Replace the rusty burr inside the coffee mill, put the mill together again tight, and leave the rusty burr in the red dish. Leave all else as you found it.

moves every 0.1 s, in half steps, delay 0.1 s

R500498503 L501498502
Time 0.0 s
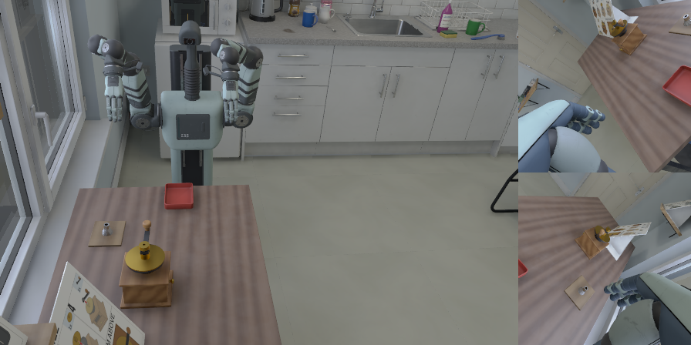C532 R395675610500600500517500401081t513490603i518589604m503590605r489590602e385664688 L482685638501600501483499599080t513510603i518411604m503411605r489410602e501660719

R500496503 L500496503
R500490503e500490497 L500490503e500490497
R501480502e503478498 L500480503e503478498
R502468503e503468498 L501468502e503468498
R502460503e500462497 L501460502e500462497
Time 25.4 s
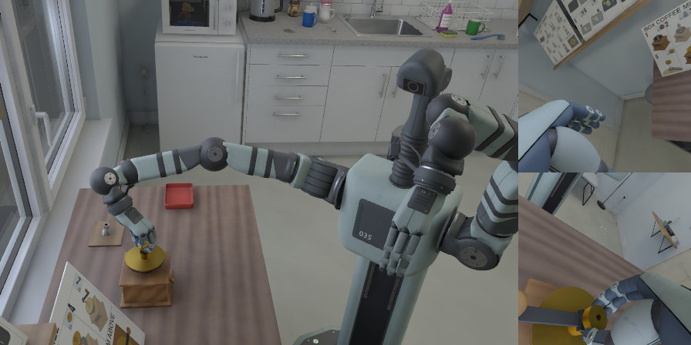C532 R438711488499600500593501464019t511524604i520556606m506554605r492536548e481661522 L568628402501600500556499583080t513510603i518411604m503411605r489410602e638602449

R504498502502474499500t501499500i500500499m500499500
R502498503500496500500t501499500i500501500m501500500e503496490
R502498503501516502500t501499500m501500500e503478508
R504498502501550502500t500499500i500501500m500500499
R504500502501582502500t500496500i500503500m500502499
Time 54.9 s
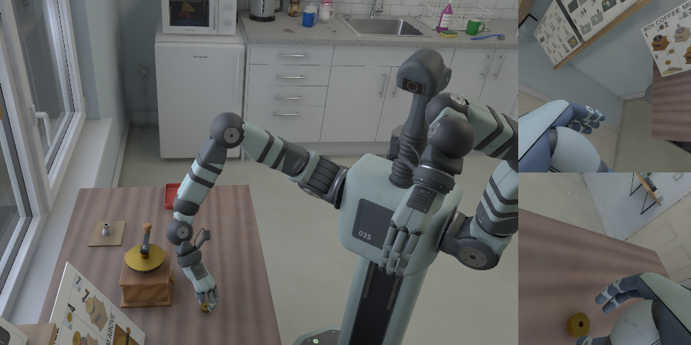C532 R481740472500600501567501426039t512513604i520566605m505565605r492534554e491636517 L568628403501600500556499583080t513510603i518411604m503411605r489410602e637602449

R503478500
hold
hold
hold
Rt500497501i500504500m500501500r500500501
Rt500485501i499517498m500511500r499500508
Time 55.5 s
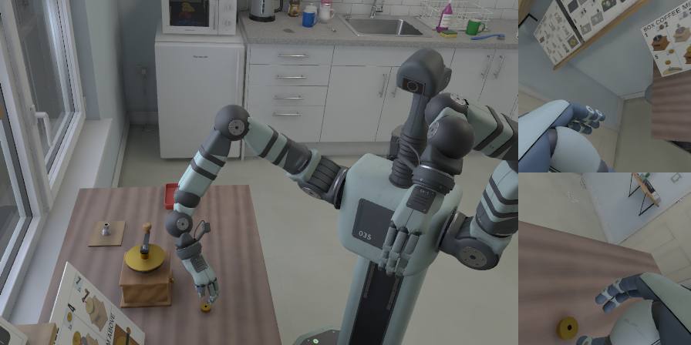C532 R481734472500600501567501426040t512513604i520566605m505566605r492534555e493632519 L567628403501600500556499583080t513510603i518411604m503411605r489410602e637602449

Rt500470496i498532492m500526496r498512530
Rt499464487i498537485m499534491r496548540
Rt498471485i498528486m498530489r498573524
Ri499514491m499521490r500560504
Rt501493493m499511493
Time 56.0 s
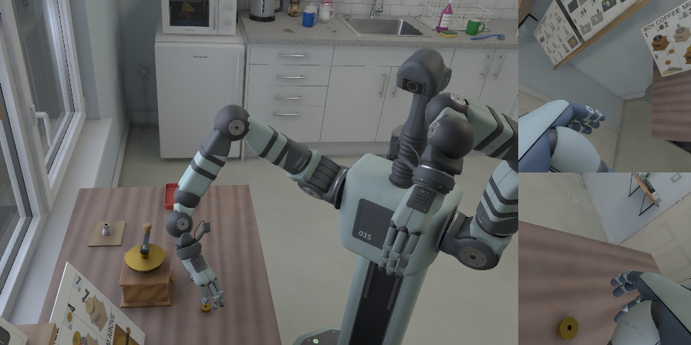C532 R481734472500600501567501426081t512476596i518605593m504599598r488575598e493632519 L568628403501600500556499583080t513510603i518411604m503411605r489410602e637602449

Rr501513493
Rt502499499m500499501r500503499
R500478500t501503503i500496503m500496503r500499501
R500448500t500502501i500499501m500499500e517474522
R503422500t500500499i500501500m500499501r499500500
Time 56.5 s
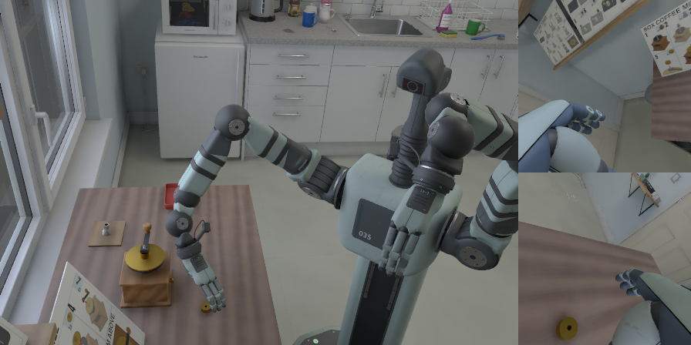C532 R481733472500600501567501426081t513470590i518609590m503608593r490607590e494631519 L567628402501600500556499583080t513510603i518411604m503411605r489410602e637602449

R504406499t500502502i500498502m500498502r500500501
R501400502t500501502i500499501m500500501
R494400505t500499500m500499500r501500500
R476414518499506498500t500501501i500498501m500499500r500499500
R454432535499516498500t500503502i500497502m500498501
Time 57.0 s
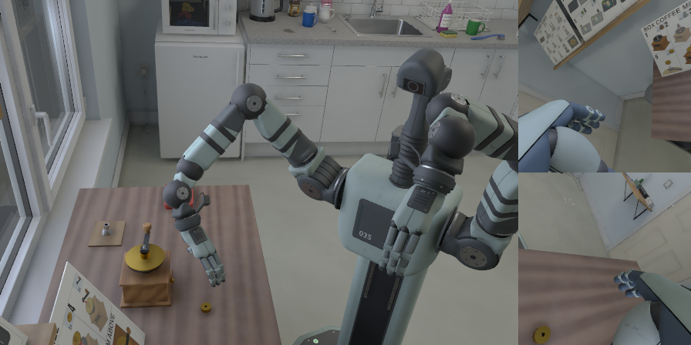C532 R480709473500600501567501426081t513472592i518607592m503607594r490607592e503620528 L568628403501600500556499583080t513510603i518411604m503411605r489410602e637602449

R436458551500524500500t500500499i500499500m500501500
R425482557498530501500t500501501m500501500
R422496559498530501500t500504503i500498502m500499501
R422498559500530500500t500509506i500495504m500496502
R422500559500530500500t500498498i500501499m500499500r500501500
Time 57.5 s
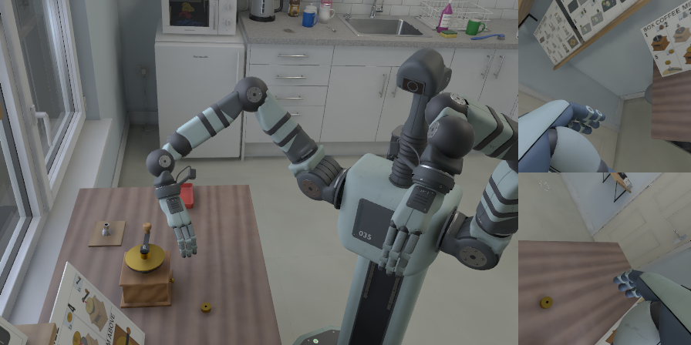C532 R462699486500600500549500413081t513474593i518605593m503606595r490606592e503622540 L568628403501600500556499583080t513510603i518411604m503411605r489410602e637602449

R425500559498528501500t500497498i500502499
R428498557498528501500m500502499
R436498551500530500500
R452508539500522500500r500499500
R471520524
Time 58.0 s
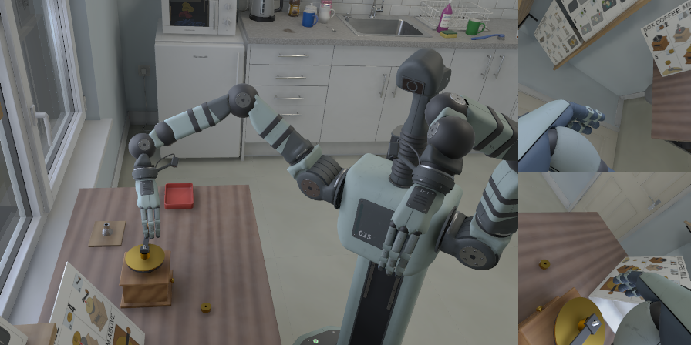C532 R442699501501600498524498403081t513474594i518606594m503606595r490607592e498630547 L567628403501600500556499583080t513510603i518411604m503411605r489410602e637602449

R487518512
hold
hold
hold
R503498500
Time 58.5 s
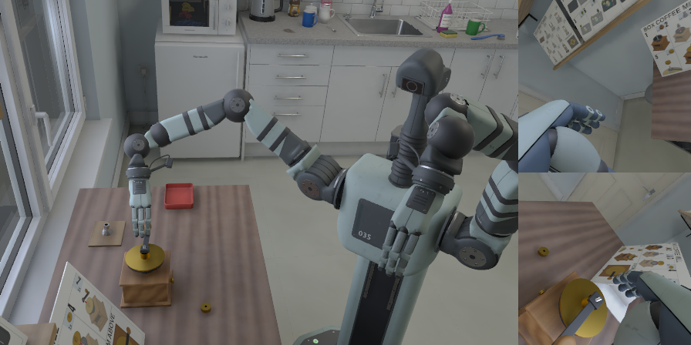C532 R437703504500600498520498402081t513474594i518606594m503606595r490606592e495634548 L567628402501600500556499583080t513510603i518411604m503411605r489410602e637602449

hold
R503508488
R507522472501498502500
R508534474
R506542485
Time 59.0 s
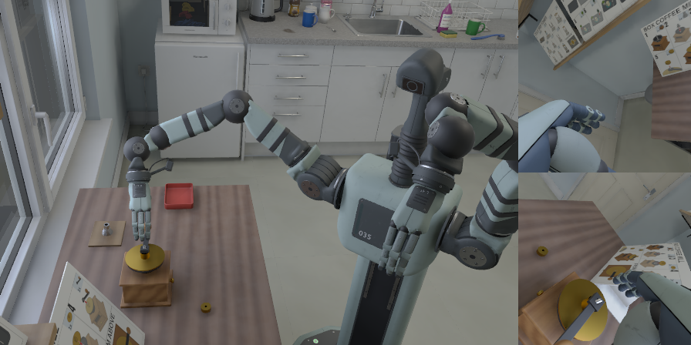C532 R438705501500600499520499402081t513474594i518606594m503606595r490606592e494635546 L568628403501600500556499583080t513510603i518411604m503411605r489410602e637602449

R503542498
R501536502i500498501m500499500
R503522500498498501500t500504503i500494504m500496503r500497503
R504508499498496501500t500507505i500491506m500493505r500494505
R504498499500498500500t500502502i500489507m500490507r500491507
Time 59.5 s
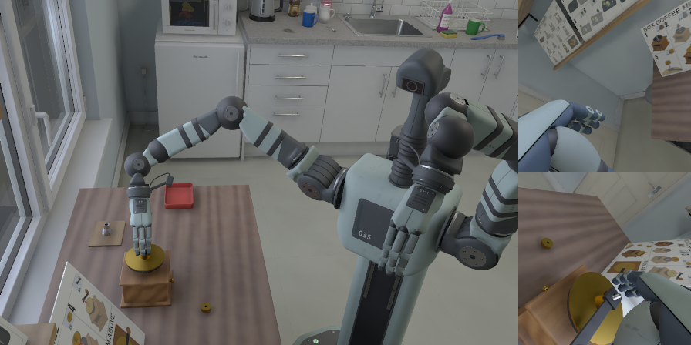C532 R438715499500600499521499402081t513473593i518603595m503604595r490605592e492638545 L567628403501600500556499583080t513510603i518411604m503411605r489410602e637602449

R503498500500502500500t500500499i500489507m500489507r500489507
R503500500i500497502m500489506r500489506
R503502500500500500500t500503501i499497501m500501499r500494503
R502502503500498500500t500510506i498496501m500502498
Rt500513507i499495501m500501498
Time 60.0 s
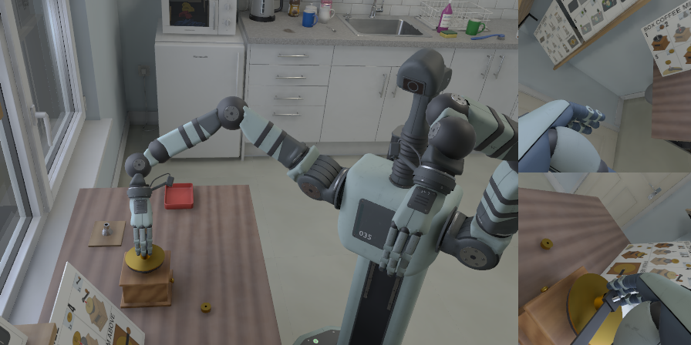C532 R438715499499600498522499402081t513472593i519595601m503595603r490591602e491638544 L568628402501600500556499583080t513510603i518411604m503411605r489410602e637602449

Rt500506504i499495502m500498500r501498500
Rt499503501i498495502m500496501
Ri497497501m501493501r501498501
R502498496506500501500t499503501i497496501m501493502r501499501
R502494496513500500500
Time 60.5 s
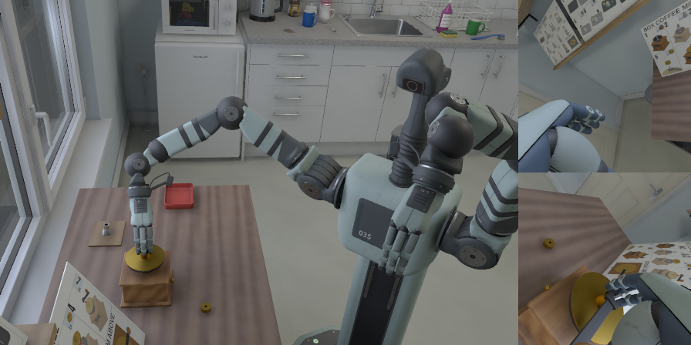C532 R438715500499600499523499403081t513480597i520593602m503598601r489590602e491638544 L568628403501600500556499583080t513510603i518411604m503411605r489410602e637602449

R504492495518500501500t498504502i497496501m501493502r502498501
R504490495520502503500t497505502m501492502
R504484495517502502500
R502478496510500503500
R503472498
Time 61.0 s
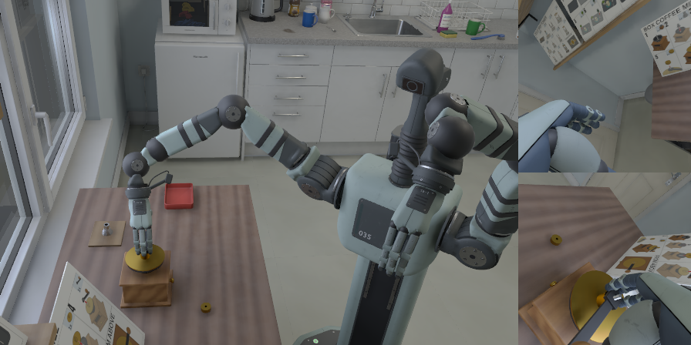C532 R438713500498599513522513403081t514481599i519591602m503598601r489589603e493634537 L568628402501600500556499583080t513510603i518411604m503411605r489410602e637602449

R502466499501500502500t497504501m501491502
R505452504
R510440510
R528452537
R545476566
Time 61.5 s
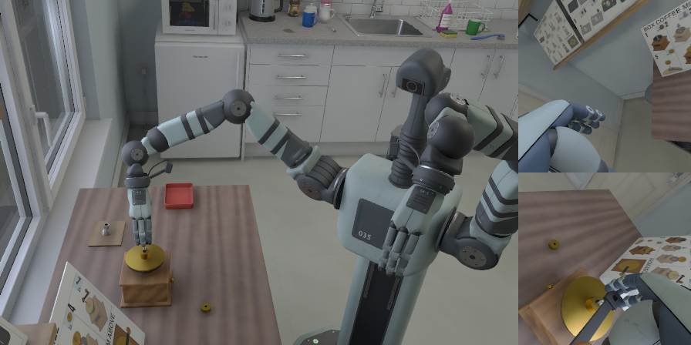C532 R438703500497599515522515404081t512482599i519591602m503598601r489589603e496629537 L568628402501600500556499583080t513510603i518411604m503411605r489410602e637602449

R557492585t499502501i496498501m501489503r503499500e542464526
R561500591e536466505
R563510590e526472495
R559524585e515482494
R551548574e492502483
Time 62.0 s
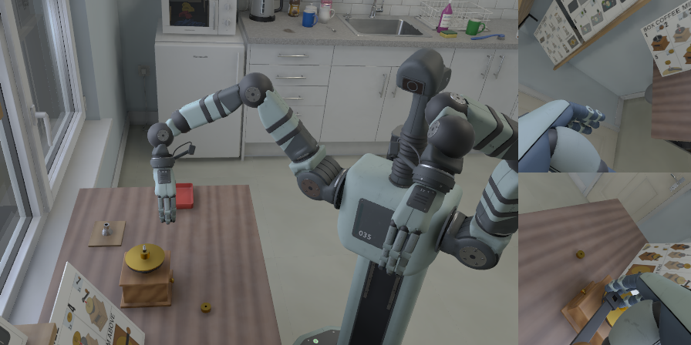C532 R452702522497599515522515404081t512480598i519590603m503598601r489589603e507619542 L568628403501600500556499583080t513510603i518411604m503411605r489410602e637602449

R541572561e467524470
R529590541t499502500e445546461
R516600521e440558470
R507604510502500499500
R505604504
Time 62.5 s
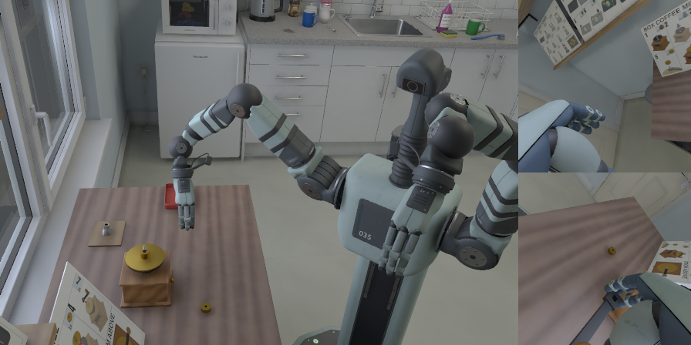C532 R461722535498599515522515404081t513481598i519590603m503598601r489589603e498626535 L567628403501600500556499583080t513510603i518411604m503411605r489410602e637603449

R504592502
R503576500
R503556500
R503538500
R503520500
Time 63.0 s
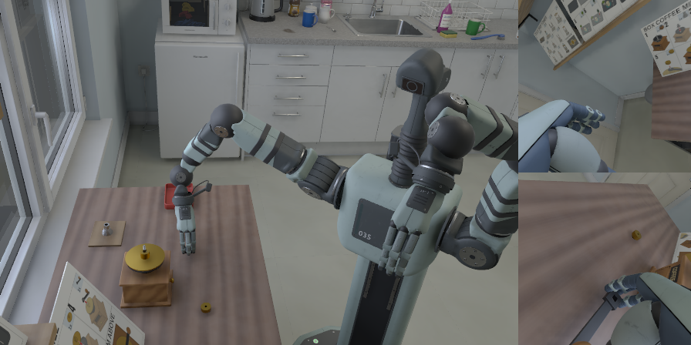C532 R461745536498599515522515404081t513481598i519591603m503598601r489589603e488641536 L568628403501600500556499583080t513510603i518411604m503411605r489410602e637603449

Rt497501500r504499500
Ri495499499
hold
hold
R503500500
